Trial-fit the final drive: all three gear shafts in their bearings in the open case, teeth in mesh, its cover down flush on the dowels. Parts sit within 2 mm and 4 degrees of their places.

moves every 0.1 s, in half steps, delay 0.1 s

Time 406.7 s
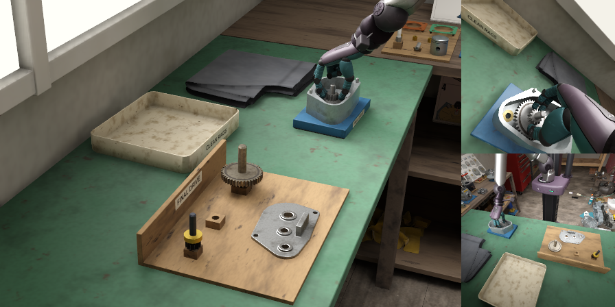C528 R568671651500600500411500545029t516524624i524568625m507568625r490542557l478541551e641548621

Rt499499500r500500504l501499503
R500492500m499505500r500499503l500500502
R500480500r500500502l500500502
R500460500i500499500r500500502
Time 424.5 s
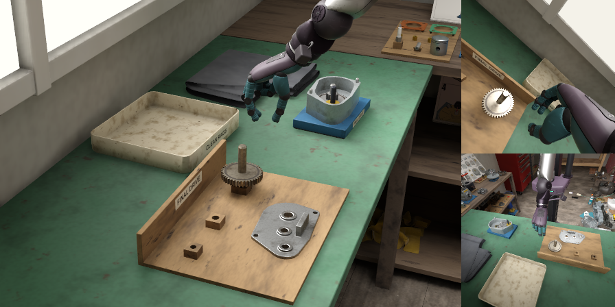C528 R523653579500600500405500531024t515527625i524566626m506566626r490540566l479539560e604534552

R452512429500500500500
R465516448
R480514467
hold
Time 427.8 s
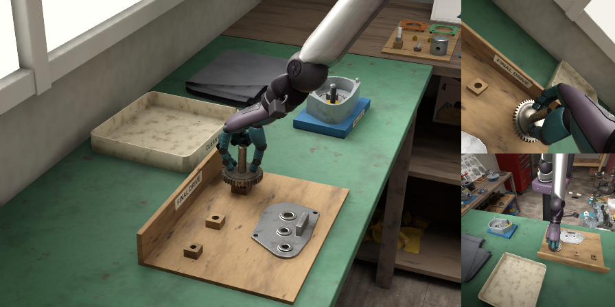C528 R512672565500600500405500531028t515525625i524568626m506568626r490540566l479539560e588547551

hold
hold
hold
Rt500506500i500494500m500494500
hold
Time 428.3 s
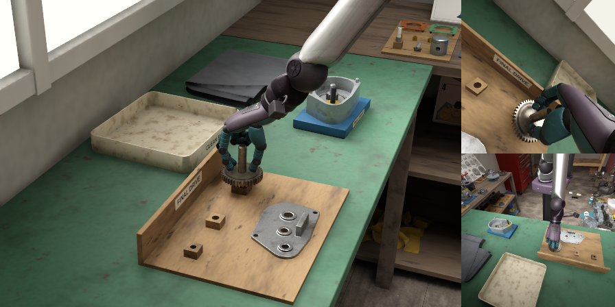C528 R512672565500600501405500531028t515525625i524568626m506568626r490540566l479539560e588547550

Rt500506500i500493500m500494500
Rt500505500i500493500m500494500
Rt500505500i500493500m500494500
Rt500500499i500493499m500494499
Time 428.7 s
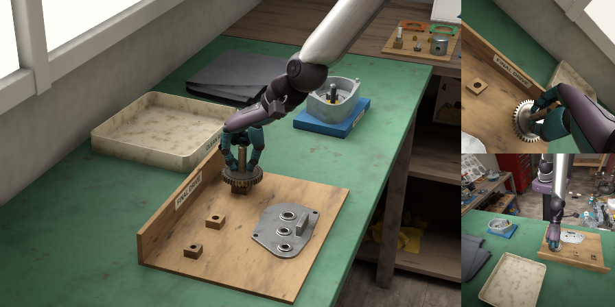C528 R512672565500600501405500531014t515531625i524560626m506561626r490540566l479539560e588547550

Ri499498499
Rt501511497i498495498m500496498r500500499l500500499
Rt502520494i498492497m499494496r500500497l500500497
Rt503525492i498488496m499491495
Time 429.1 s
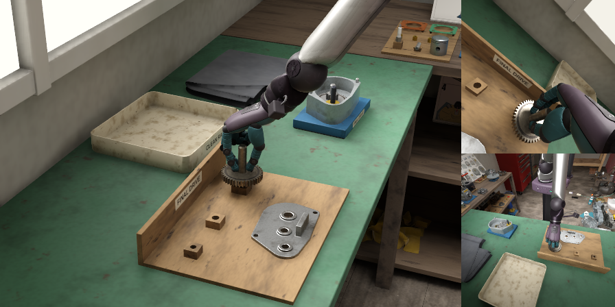C528 R512672565500600501405500531011t515532624i524557626m507557626r490540566l479539560e588547550

Rm499490495r500500497l501500497
Rt503522492r500500497l501501497
hold
Rr500500497l500500498
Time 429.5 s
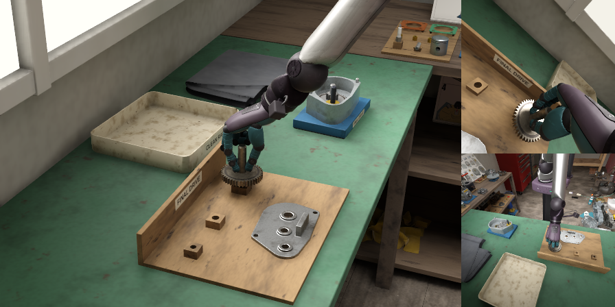C528 R513672565500600500405500531007t515534624i525556626m506557625r491540562l479539556e588547550

Rl500500498
Rr499500497l500500498
hold
R504492502r500501498l500501498
R504482502
R504466502
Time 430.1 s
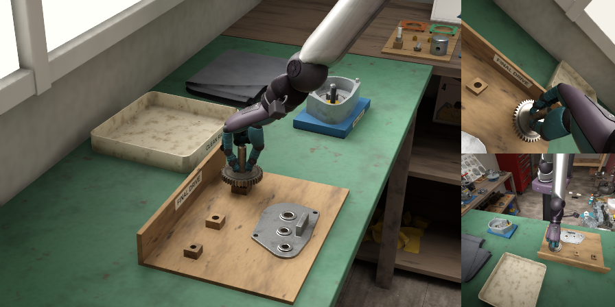C528 R513672565500600500405500531007t515534624i525556626m506557625r490540558l479540552e588547550

R502450500i496488495r499501499l500501499
R502444498
R502446500
R502462500r500502499
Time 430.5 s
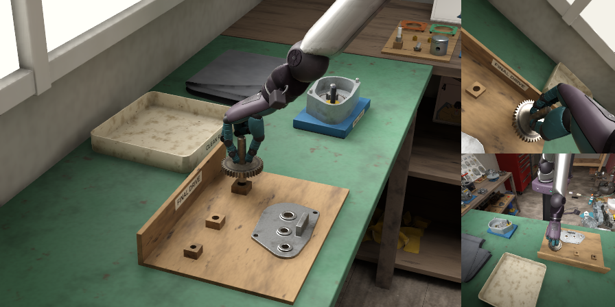C528 R513666565500600500405500531007t515535624i524557626m506557625r490542556l478541551e592545543

hold
hold
hold
hold
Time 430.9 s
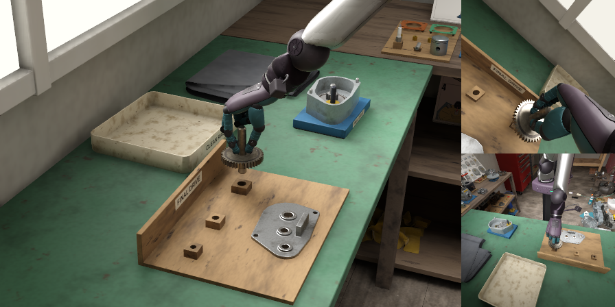C528 R512662565500600500405500531007t515535624i524557626m506557625r490543555l478542551e594544538

hold
hold
hold
R504496502
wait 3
R508488508
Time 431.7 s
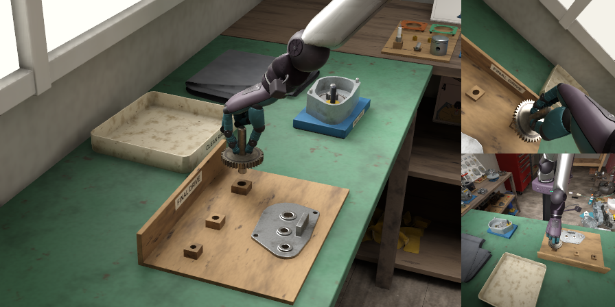C528 R512662565500600501405500531007t515535624i524557626m506557625r490543555l478542551e594544538

R515480519500502500500
R528472544
R540466564500504502500
R553466587500506502500
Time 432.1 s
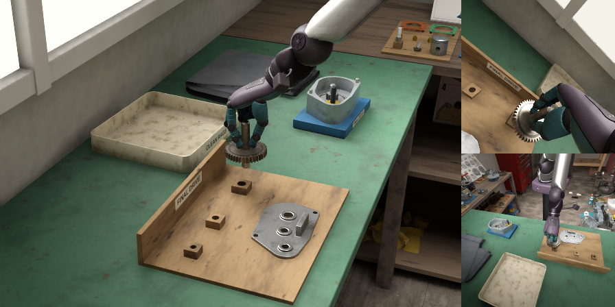C528 R515660569500600501405500532007t515535624i524557626m506557625r490543555l478542550e596542540

R560468598500508502500
R566470606
R568472608500506500500
R570472614500508500500
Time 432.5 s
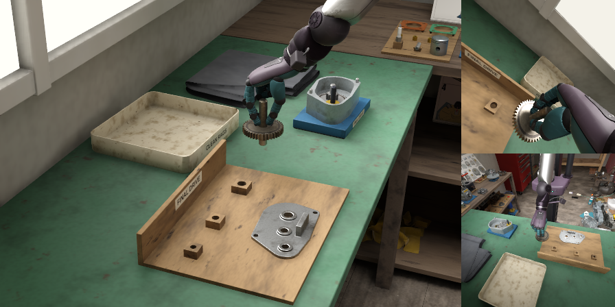C528 R523656583499600501406499535007t515535624i524557626m506557625r490543555l478542550e602535557

R572472614500508502500t502521492
R571472616500508502500
R573474618500508502500
R573474620500508502500
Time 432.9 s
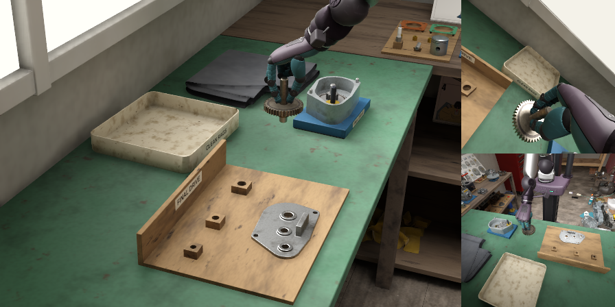C528 R536651604498600501408498540007t514535624i524557626m506557625r490543555l478542550e613531574

R573474618500508500500
R573474618500508500500
R571474618500508500500
R571476616500508502500
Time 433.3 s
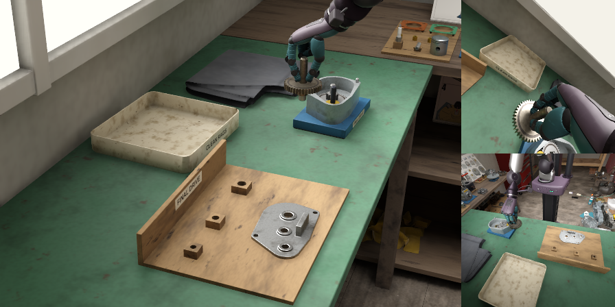C528 R548647624498600501410498544007t514535624i524557626m506557625r490543555l478542550e624529585

R570480614500508502500e548506543
R568484608500508502500e540508540
R564490602e532512538
R561496596502506502500e528514540
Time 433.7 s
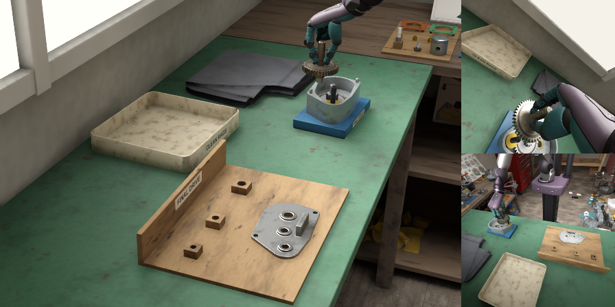C528 R559645643497600501412497548007t514535624i524557626m506557625r490543555l478542550e633530593

R555506589502506502500e524520543
R550518579502506500500
R542528567500506500500
R533540548500504500500
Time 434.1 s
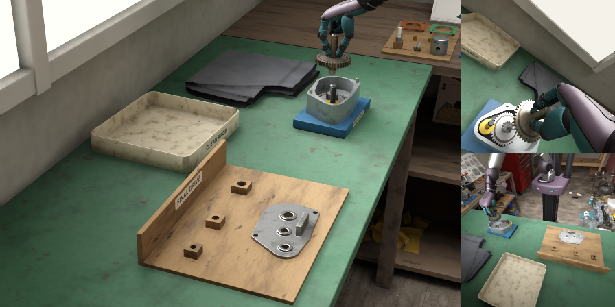C528 R568647658497600501414497551007t514535624i524557626m506557625r490543555l478542550e637533601

R522548531
R513552517
R506550506
R502544500
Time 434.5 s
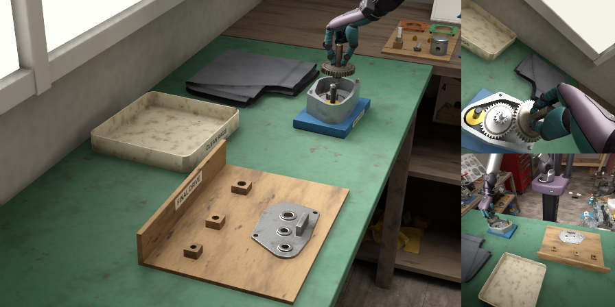C528 R572656664497600501415497552007t514535624i524557626m506557625r490543555l478542550e641539610

R500536498
R502522496
hold
R502498496
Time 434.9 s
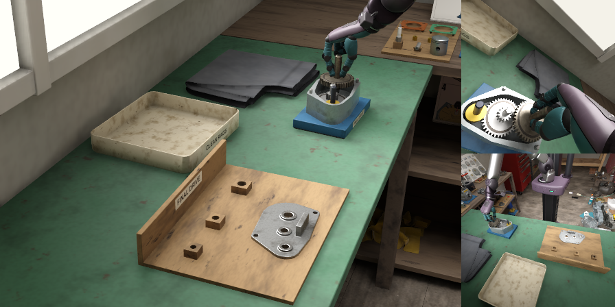C528 R572662664497600501415497552007t514535624i524557626m506557625r490543555l478542550e644544617

hold
R500494498t501520492i497486494
hold
hold
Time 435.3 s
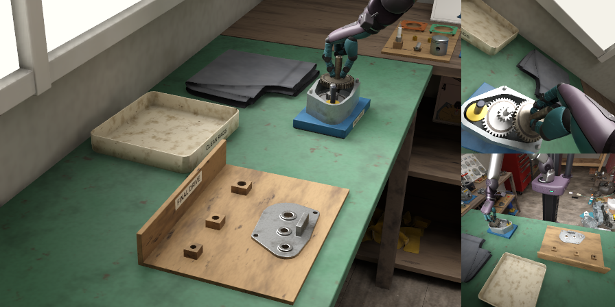C528 R572663664497600501415497552007t514534624i524556626m506557625r490543555l478542550e644545618

hold
R500494496
hold
hold
R498498496502504500500
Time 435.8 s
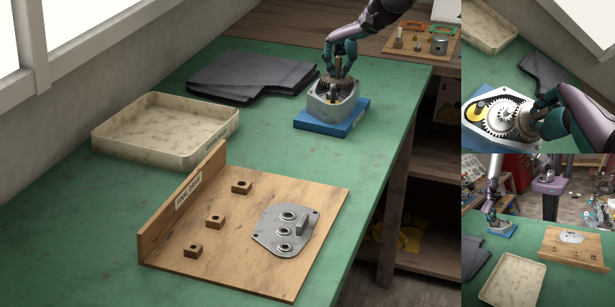C528 R571663664497600501415497552007t514534624i524556626m506557625r490543555l478542550e644544617

R496500494504508500500
R498500494502508500500
hold
hold
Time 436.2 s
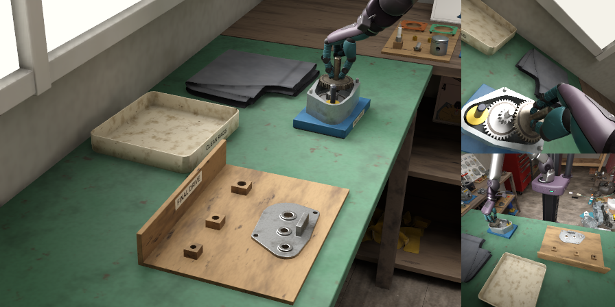C528 R571663664497600502416496555007t514534624i524556626m506557625r490543555l478542550e645545618

hold
Rt503520493i497487495
R502494500
hold
R502496500
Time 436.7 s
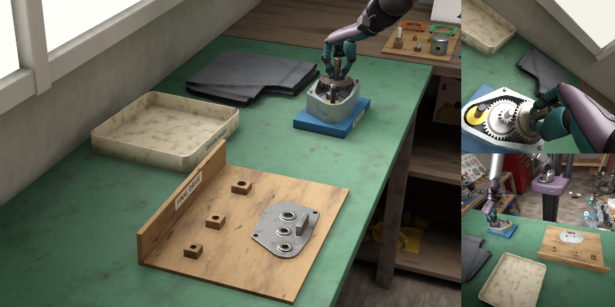C528 R571663664497600502417496555007t514534624i524556626m506557625r490543555l478542550e644545618

R502504500
R500512498
R500518498
R500518498
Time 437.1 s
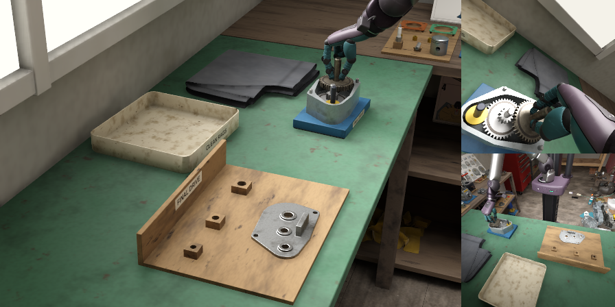C528 R571664664497600502417496555007t514534624i524556626m506557625r490543555l478542550e645546619

hold
R502502498
R502496498502502502500
hold
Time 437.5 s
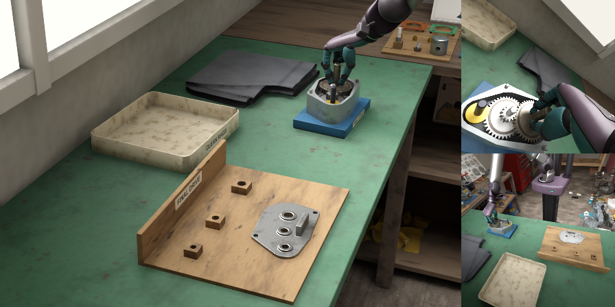C528 R571667664497600502417496555007t514534624i524556626m506557625r490543555l478542550e646548622

hold
R500496498500500500500
hold
hold
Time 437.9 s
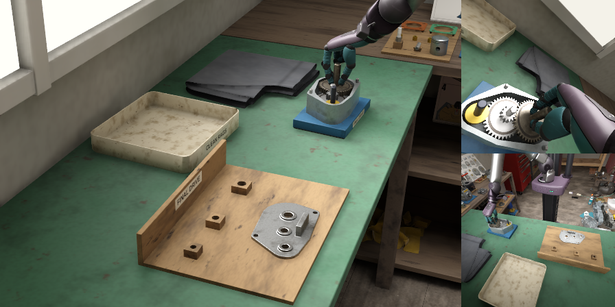C528 R571667664496600503417495556007t514534624i524556626m506557625r490543555l478542550e647549622

hold
R502500498t501511497i498493498m500495498
Rt500501500i500499500m500499500
Rt500498500i500502500m500502500
Rt500496500i500504500m500504500
Rt501490499i501513499m500511499r500499502l500499501
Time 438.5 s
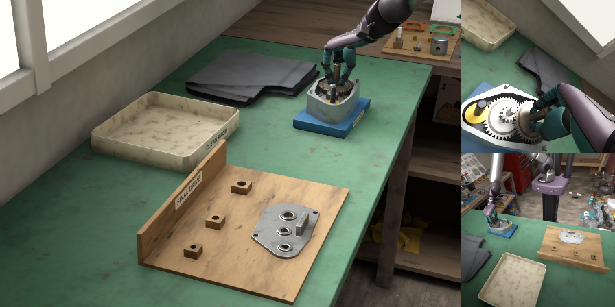C528 R571667664496600503417495556010t514532625i524557626m506558626r490543555l478542550e647549622

Ri500512499m500511500r500496504l501498505
Rt501496500i499508499m500507500r500499505l500499504
Ri499501500m500501500r500499503l501498504
R500492498r500501504l500499504
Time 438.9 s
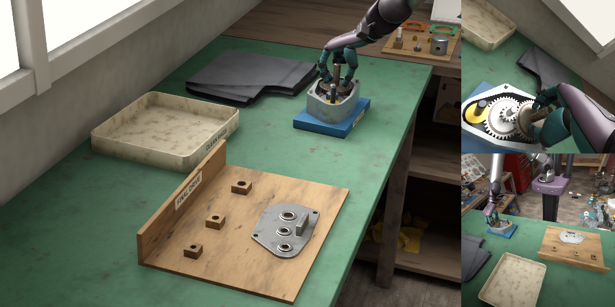C528 R571667664496600503417495556030t515524624i525569625m506569625r490541558l478540553e647549622

R500480498r500500504l501499504
R500460498l500501503
R500440498r500500502l500500502
R500424492l500500501
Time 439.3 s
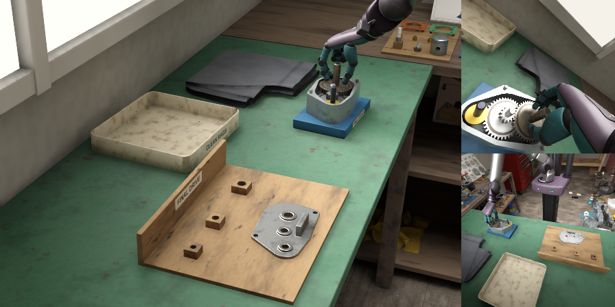C528 R571666664496600503417495556029t515525624i524568625m506568625r490541564l479539558e646547620

R499418484r500499501
R494428464500498500500r500499501
R488450437500496502500
R481472411
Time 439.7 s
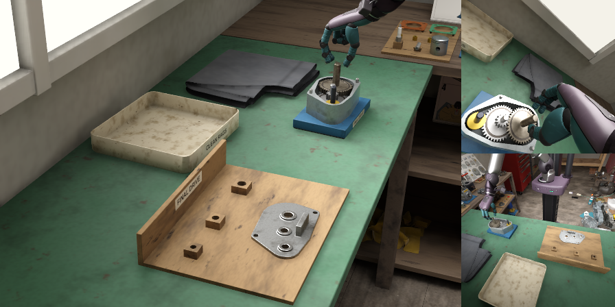C528 R571652662496600503417495556029t515525624i524568625m506568625r490540565l478539560e641537607

R478490395502496502500
R477500384502494502500
R475508380502494502500e532502506
R475512376502494504500e527508516
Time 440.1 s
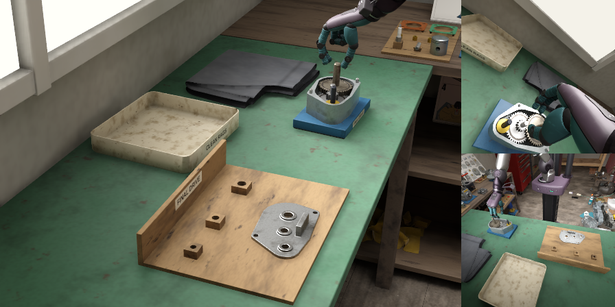C528 R567649648495600503416494554029t515525624i524568625m506568625r490540566l478539560e644533602

R473514372502494504500e515514523
R473516370e498516526
R472518368500494504500
R474520368500494502500
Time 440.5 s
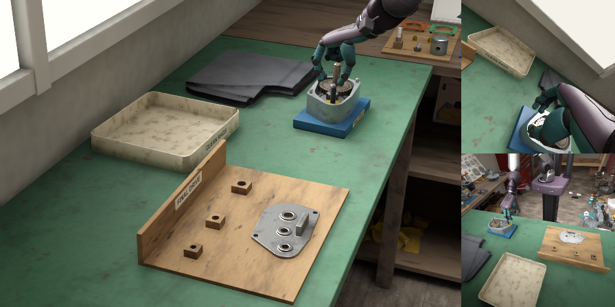C528 R562652625493600505414492551029t515525624i524568625m506568625r490540566l478539560e647534605

R474520368500494504500
R474520368502494504500e433524520
R472520368502494504500e421530519
R472518368502494502500e407532513
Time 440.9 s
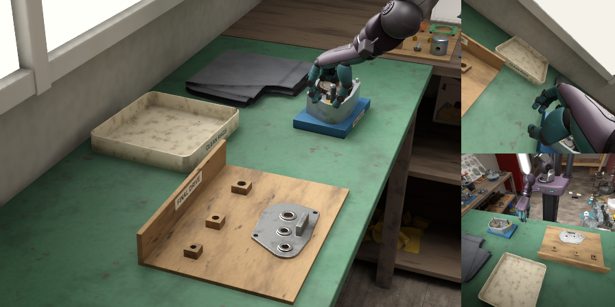C528 R557655602491599505413490548029t515525624i524568625m506568625r490540566l478539560e639538609

R472518366502494502500e396536504
R474520366502494502500e386538493
R474520366502494504500e379542481
R474520368502494504500e376544469
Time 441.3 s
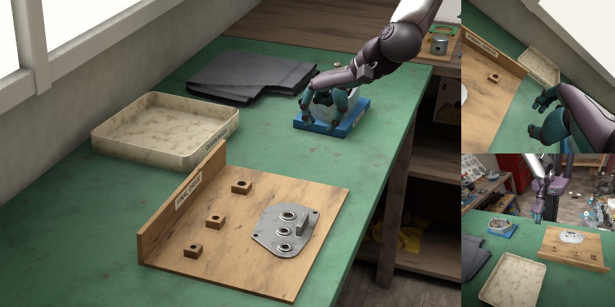C528 R551659580489599506411488545029t515525624i524568625m506568625r490540566l478539560e622544610

R475520370500494504500e378546457
R475520374500494502500e385548447
R475520376502494502500e391550440
R477520382502494502500
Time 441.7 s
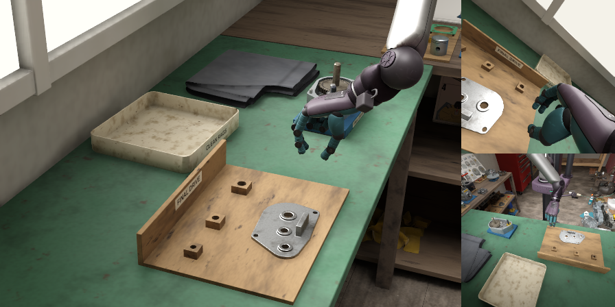C528 R547662558487599506410486542029t515525624i524568625m506568625r490540566l478539560e602551604

R479522387502494504500
R480524395
R482526403500496504500
R485524419e443546441
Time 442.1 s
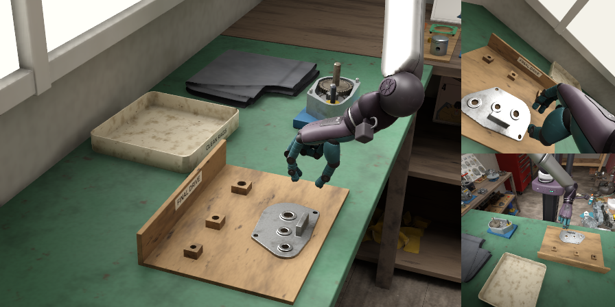C528 R542666539485599506409484539029t515525624i524568625m506568625r490540566l478539560e586560592

R489524441
R496518466500498500500
hold
hold
